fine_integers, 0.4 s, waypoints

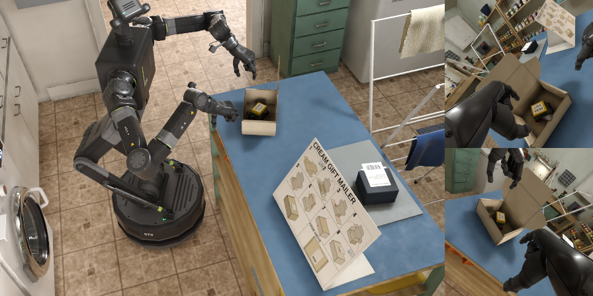R 440 -202 157, 6 9 -99, 86 49 10, 61, tips 15 -5 124, 15 98 126, 6 43 74, -10 40 66, -21 39 60. L 505 15 219, 11 -4 -99, -92 37 -12, 38, tips 15 -11 124, 15 -83 125, 6 -44 74, -10 -40 66, -22 -39 59. Base. Camera 622 -1512 1412, -10 67 -73, 99 11 -4
44027,-20185,15703,15695,27048,1746,6087,1500,-510,12436,1539,9813,12558,623,4340,7393,-970,3988,6572,-2146,3906,5973,50539,1534,21910,-17256,25399,-1528,3754,1482,-1073,12444,1481,-8296,12534,620,-4359,7427,-973,-4014,6592,-2159,-3945,5935,0,0,0

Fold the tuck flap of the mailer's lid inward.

44081,-20221,15646,15697,27048,1728,6114,1505,-505,12438,1542,9816,12557,624,4359,7370,-978,4023,6503,-2126,3906,5976,49531,1866,23541,-17548,25020,-1651,3794,1438,-1006,12446,1556,-8354,12532,622,-4365,7363,-976,-3974,6535,-2129,-3938,5843,11,11,-2
